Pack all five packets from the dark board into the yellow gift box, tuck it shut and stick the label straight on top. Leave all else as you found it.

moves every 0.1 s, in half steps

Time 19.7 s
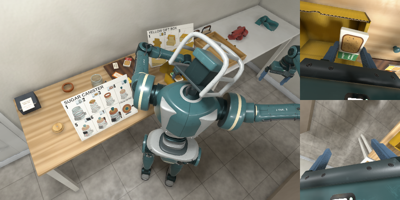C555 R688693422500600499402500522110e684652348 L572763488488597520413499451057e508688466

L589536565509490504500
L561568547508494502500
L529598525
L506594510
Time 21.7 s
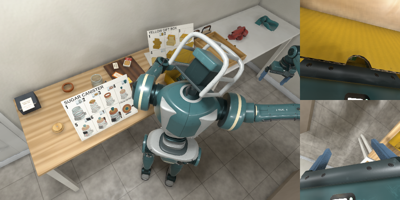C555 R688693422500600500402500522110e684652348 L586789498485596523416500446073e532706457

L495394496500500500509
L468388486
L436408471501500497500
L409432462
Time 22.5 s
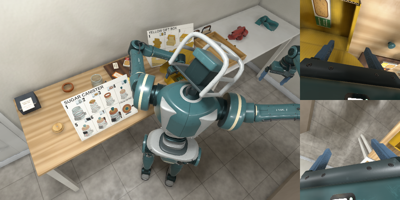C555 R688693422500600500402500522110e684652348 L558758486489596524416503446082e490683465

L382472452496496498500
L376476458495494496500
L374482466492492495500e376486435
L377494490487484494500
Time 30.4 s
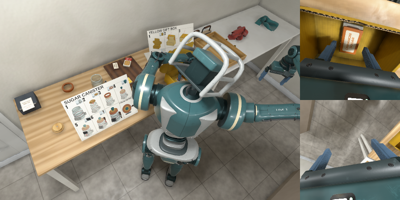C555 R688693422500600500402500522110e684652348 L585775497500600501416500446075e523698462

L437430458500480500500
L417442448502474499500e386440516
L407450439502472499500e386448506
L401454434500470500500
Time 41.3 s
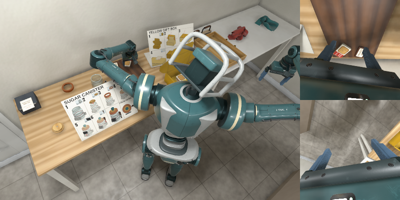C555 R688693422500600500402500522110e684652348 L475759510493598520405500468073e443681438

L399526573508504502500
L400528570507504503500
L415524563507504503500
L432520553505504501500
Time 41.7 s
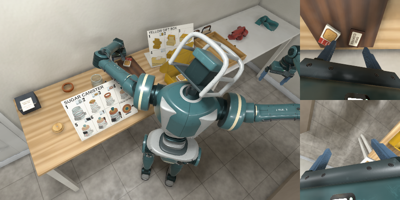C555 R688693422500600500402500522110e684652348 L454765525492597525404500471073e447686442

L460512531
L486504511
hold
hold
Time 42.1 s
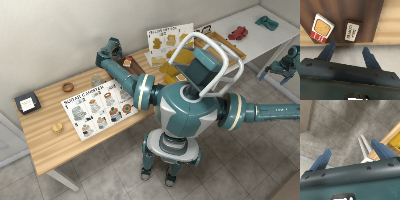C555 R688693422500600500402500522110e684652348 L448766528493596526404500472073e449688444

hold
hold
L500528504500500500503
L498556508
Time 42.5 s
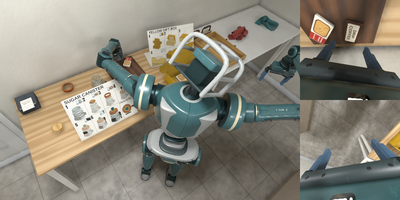C555 R688693421500600500402500522110e684652348 L448770529492596526404500472076e450689445

L497568507
L498564504
L498556501
L500544500
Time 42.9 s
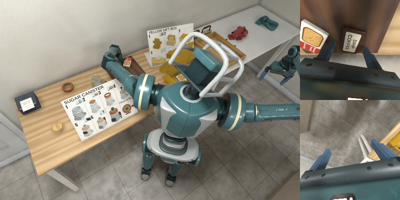C555 R688693422500600500402500522110e684652348 L448783530492596526404500472076e455697448

L500528500
L500514500
hold
hold
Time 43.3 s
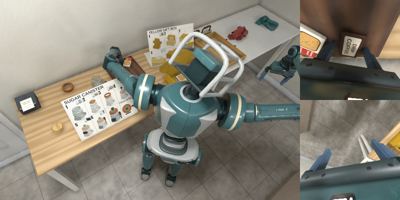C555 R688693422500600500402500522110e684652348 L448786530492596526404500472076e457699449

L500500500500500500470
hold
L500502500
hold
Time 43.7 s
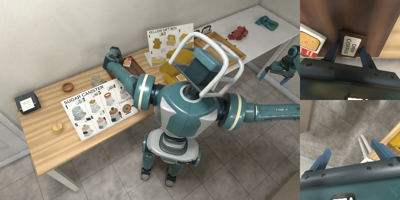C555 R688693422500600500402500522110e684652348 L448786530492596526404500472055e457699449

hold
hold
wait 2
L500490500
L500478500
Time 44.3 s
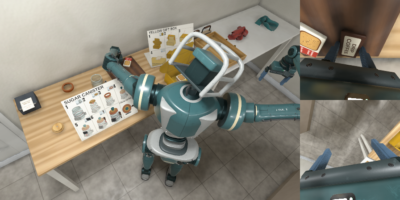C555 R688693422500600499402500522110e684652348 L448785530492596526404500472054e456699449

L500462500
L505450497
L531444479501498497500e465448477
L560446457502496496500e453444461
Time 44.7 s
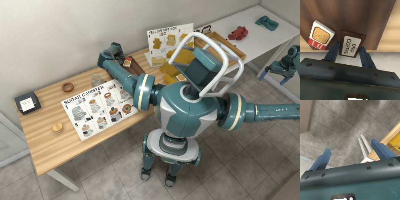C555 R688693422500600499402500522110e684652348 L453774527493596527404501471054e451691446

L585456439501496495500
L597468432500496493500
L600476430499494491500
L602478429501494490500
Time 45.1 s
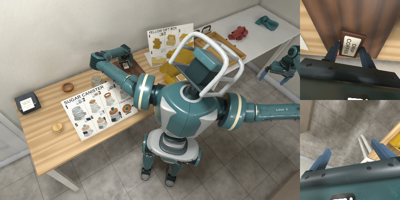C555 R688693422500600499402500522110e684652348 L473767512497596528406506467054e443684437

L601478427500494493500
L599478428500494496500
L601478427501494497500e506490506
L598478427501494497500e516488518
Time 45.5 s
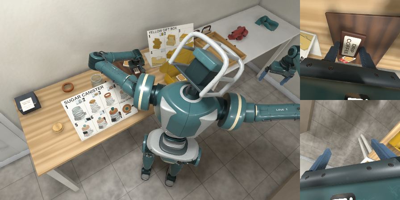C555 R688693422500600499402500522110e684652348 L492762498498596529407509464054e441683435

L599478424500494500500
L597478425499494503500
L596480428499494505500
L601480432499494505500e574486568
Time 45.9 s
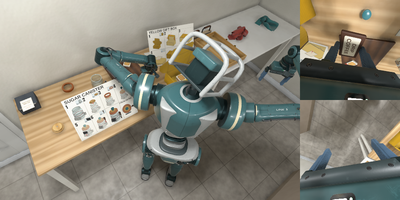C555 R688693422500600499402500522110e684652348 L513757481494596529409507460054e449681444

L606484447499492505500
L614488464499492505500
L619498488499492505500
L620504514499492503500
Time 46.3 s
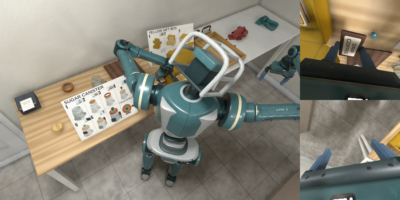C555 R688693422500600499402500522110e684652348 L538755473488595528411502454054e473680460

L616510533498494501500e619508538
L612512549497494499500e613508525
L608516559497494499500e610520515
L607520564499496498500
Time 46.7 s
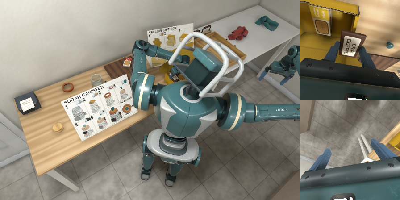C555 R688693422500600499402500522110e684652348 L565758484485596524414500449054e499683466

L601524567499496498500
L595530564499496498500
L575550550
L550570535502498499500
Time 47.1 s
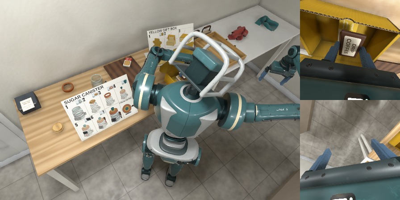C555 R689693422500600500402500522110e684652348 L584767496484596522416499446054e523691463

L521568520
L505554509
L498540504502502499500
L497528502500502500517
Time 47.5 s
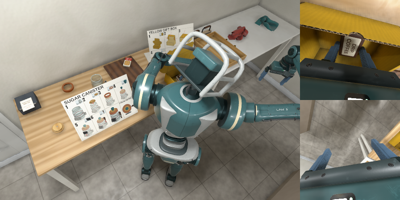C555 R688693422500600500402500522110e684652348 L586778497485596523416500446054e529699460

hold
L500504500
hold
hold
hold
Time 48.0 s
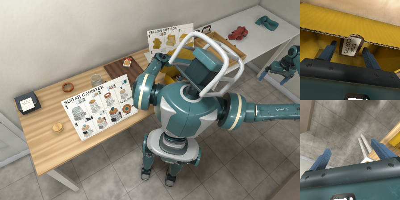C555 R688693422500600500402500522110e684652348 L586779497485596523416500446071e529700460

L498448501
L493400497502496499513
L460408473502482496500
L426442444502466492500
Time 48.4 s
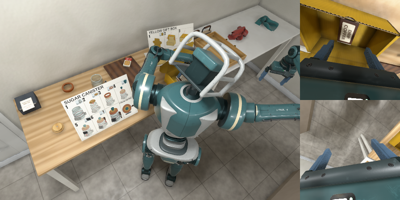C555 R689693421500600500402500522110e684652348 L580763493485596523421502439084e521690463

L406466430504458491500
L400478427505454490500
L397484427505452490500
L395486431504452488500
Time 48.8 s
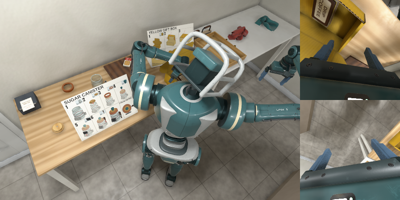C555 R688693422500600500402500522110e684652348 L559758478485596523446512417084e498685466

L390488443502448485500
L385488457501444483500
L383486484496442479500
L383486512493442474500e359496429
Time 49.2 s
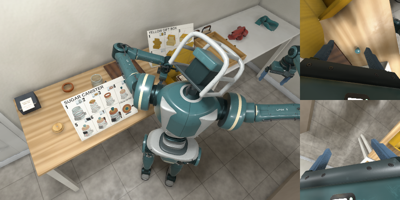C555 R688693422500600500402500522110e684652348 L534755472492598518487517402084e470685459

L392490542490444471500e376498423
L407492566487448471500e409502431
L413494583486450473500e439504446
L417498590488450477500e465504465
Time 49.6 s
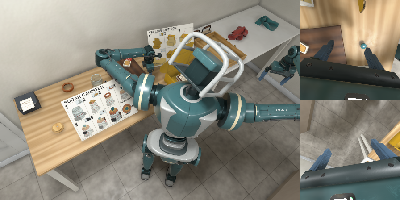C555 R688693422500600500402500522110e684652348 L514753487508599508528506404084e449685444

L421506590490448483500
L420510595494446487500
L423516596498446492500
L425522597499442494500
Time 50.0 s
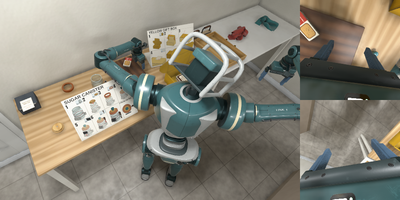C555 R688693422500600500402500522110e684652348 L497756508514599508565497424084e447686442

L425528599503440498500
L425530599507440500500
L425532599510438501500
L428532597512440500500
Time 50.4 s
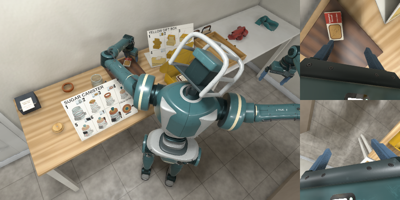C555 R688693422500600500402500522110e684652348 L482761527510598517590498456084e454690448

L440528583512450500500
L454522563510460501500
L475512536508476502500
hold
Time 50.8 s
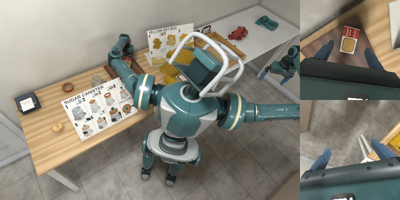C555 R688693422500600500402500522110e684652348 L472766540505597525599499485084e463695454

L501500502501500502500
hold
hold
hold
hold
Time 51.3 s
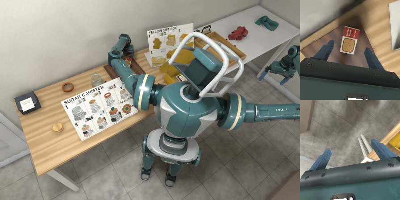C555 R688693422500600500402500522110e684652348 L472766541504597526599500485084e463695454

L503500501
hold
L501500502
hold
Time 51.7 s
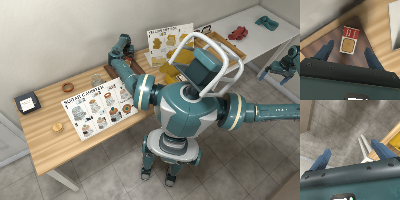C555 R688693422500600500402500522110e684652348 L472766541504597526599500485084e464695454

hold
hold
L504528502
L505556504
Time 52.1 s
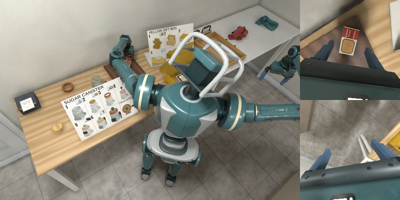C555 R688693421500600500402500522110e684652348 L473770541504597526599500485084e465696455

L503568505
L502564503
L502556499
L500542500
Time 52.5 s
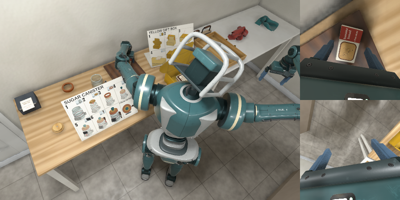C555 R688693422500600500402500522110e684652348 L473783542504597526599500485084e472704457

L500528500
L500514500
hold
hold
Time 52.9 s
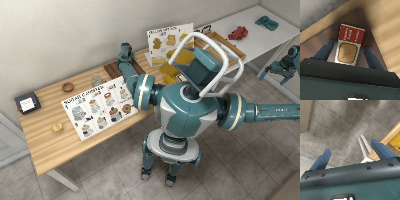C555 R688693422500600500402500522110e684652348 L473786542504597526599500485084e475707457

L500500500500500500464
hold
L500502500
hold
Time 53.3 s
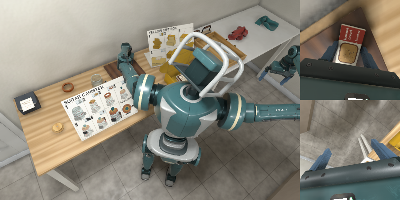C555 R688693422500600500402500522110e684652348 L473786542504597526599500485058e476707457

L501500502
hold
hold
L500500500
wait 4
L499500498
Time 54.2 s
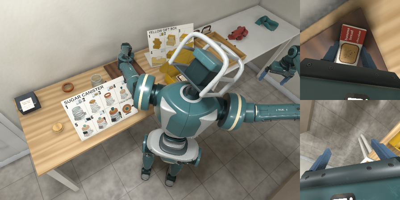C555 R688693422500600500402500522110e684652348 L473786542504597526599500485057e476707458

hold
hold
hold
L498488501
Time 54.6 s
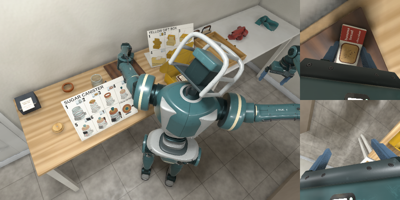C555 R688693422500600500402500522110e684652348 L473786542504597526599500485057e476707457

L498476501
L500458500
L502444496
L514432473495496496500e440446482
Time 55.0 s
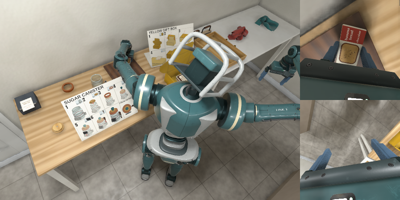C555 R688693422500600499402500522110e684652348 L473779542504597526599500485057e469701456

L526432447489490493500
L540444420483484492500
L554460397478478490500
L562472386479476492500
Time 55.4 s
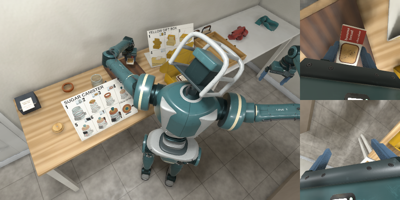C555 R688693422500600500402500522110e684652348 L481765525507599516600494497057e454691448

L566478385481476493500
L573484388489476497500
L578490394495474503500
L584492400501474506500
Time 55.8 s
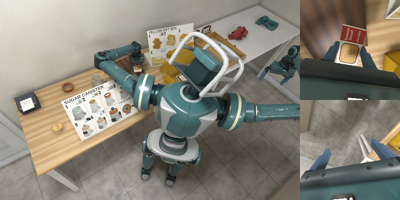C555 R688693422500600499402500522110e684652348 L494762504506599509599493513057e446687441

L587494405508474509500e508490509
L589498411513474513500
L594500415517474516500
L597502425518474515500
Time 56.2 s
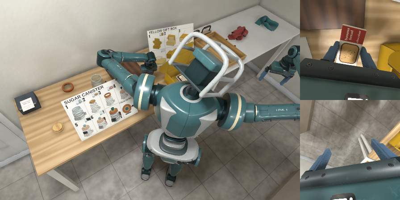C555 R688693421500600499402500522110e684652348 L516761481493598519594500534057e452687447

L604500432519474512500
L615500451518476510500e628514577
L620500474514480508500e647514565
L621498504509484504500e637514545
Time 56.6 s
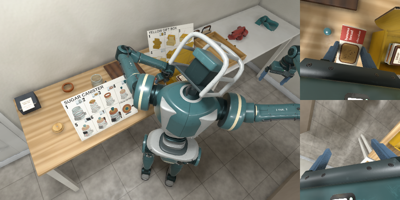C555 R688693422500600499402500522110e684652348 L536761471481594529587502549057e479690462

L624498530503490498500e624510528
L615496554499494494500e602510513
L608496570493498492500e587506505
L602500579492502491500
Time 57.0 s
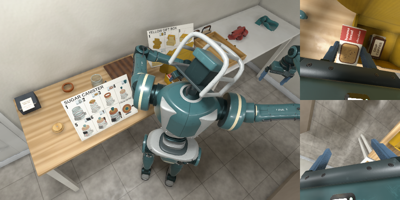C555 R688693422500600500402500522110e684652348 L565760481480594527583502555057e503692465

L599504583492504491500
L587524574493502492500
L569548559496502493500
L539562537
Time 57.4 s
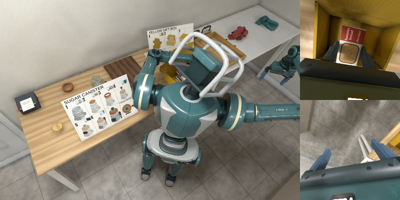C555 R688693422500600500402500522110e684652348 L584766495485596522584501554057e523697462

L513560518501502497500
L499548505
L497534502500500500516
L499520503
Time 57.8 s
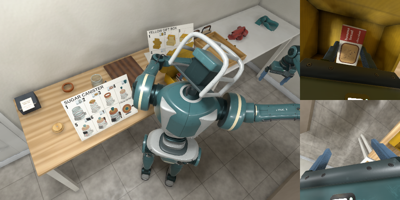C555 R688693422500600500402500522110e684652348 L586775497486597522584500554057e526703460

hold
hold
hold
hold
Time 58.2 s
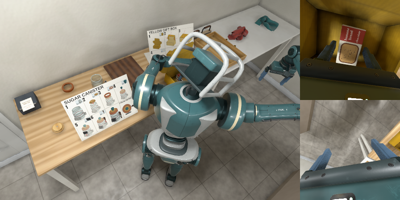C555 R688693422500600500402500522110e684652348 L586777497486597522584500554073e527703460

L503446493500502500500
L503392486500510504512
L494376483501532521500
L481390481501556537500
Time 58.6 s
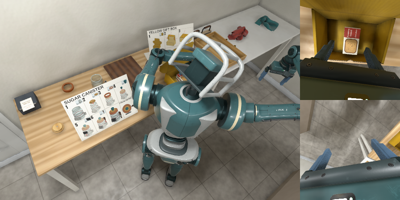C555 R688693421500600500402500522110e684652348 L586759495482595524589505544082e525693462

L478396483500568542500
L475404485501570544500
L476408487503570543500
L477410486504570542500
